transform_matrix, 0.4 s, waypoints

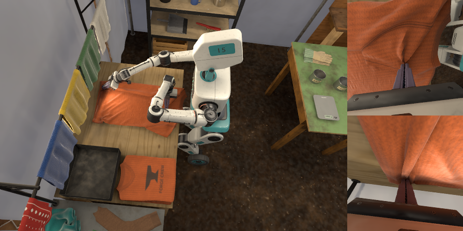R 786 -70 826, 70 0 -71, 0 100 0, 2. L 306 41 826, 0 21 -98, -100 -3 -1, 3. Base. Camera 264 866 2304, -1 -46 -89, -99 -9 6
right matrix: -0.713 0.002 0.701 0.786 0.004 1.000 0.002 -0.070 -0.701 0.005 -0.713 0.826; gripper: 0.002
left matrix: 0.035 -0.999 0.004 0.306 -0.977 -0.033 0.212 0.041 -0.211 -0.012 -0.977 0.826; gripper: 0.003
base: 0.000 0.000 0.000

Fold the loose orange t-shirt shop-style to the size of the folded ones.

right matrix: -0.718 -0.008 0.696 0.786 -0.009 1.000 0.002 -0.070 -0.696 -0.005 -0.718 0.826; gripper: 0.001
left matrix: 0.036 -0.999 0.004 0.306 -0.976 -0.034 0.216 0.041 -0.216 -0.012 -0.976 0.826; gripper: 0.000
